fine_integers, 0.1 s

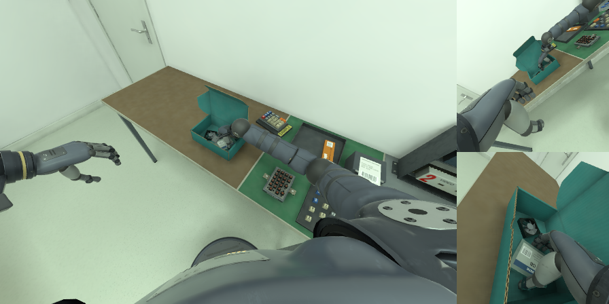R 608 -130 819, 2 0 -100, 97 26 2, 80, tips 15 -2 125, 21 92 126, 4 94 125, -13 96 122, -27 96 106. L 425 270 1036, 12 -17 -98, -56 80 -21, 51, tips 15 -14 124, 21 -80 125, 4 -80 125, -13 -81 122, -27 -83 109. Base. Head -15 54. Camera 120 -19 1428, 57 -15 -81, -26 -97 0
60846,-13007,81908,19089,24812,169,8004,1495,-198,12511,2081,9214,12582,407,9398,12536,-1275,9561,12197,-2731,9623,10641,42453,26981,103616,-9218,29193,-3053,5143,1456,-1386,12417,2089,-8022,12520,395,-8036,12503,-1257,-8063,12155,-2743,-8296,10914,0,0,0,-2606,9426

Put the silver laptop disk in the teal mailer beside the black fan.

60881,-13063,81773,19092,24811,171,4757,1595,2202,12611,2084,8173,12662,406,8743,12534,-1270,9582,12195,-2728,9634,10636,42488,26952,103606,-9219,29197,-3048,5145,1467,-1363,12417,2086,-8053,12507,398,-7994,12532,-1252,-8070,12157,-2749,-8244,10911,8,0,-2,-2598,9425
